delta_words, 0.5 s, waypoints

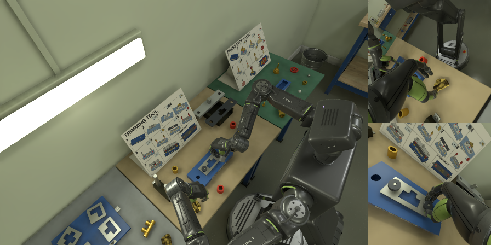R 112 1085 601, 0 100 -1, -73 1 68, 20, tips 12 28 124, 25 62 124, 6 65 125, -10 42 56, -22 42 51. L -7 1052 342, -13 99 -5, -91 -14 -38, 43, tips 15 -18 124, 24 -75 125, 6 -76 125, -10 -40 66, -21 -39 59. Base. Camera 1143, -5 79 60, 100 6 0

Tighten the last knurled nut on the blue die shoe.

R right 1 up 1 away 2 tipaway 1 cw 24 close 14t510537483i496483494m499481492r500501500l501500500 L right 1 close 1t500500500i500500500m500499500r500500500l500500500 B500500500
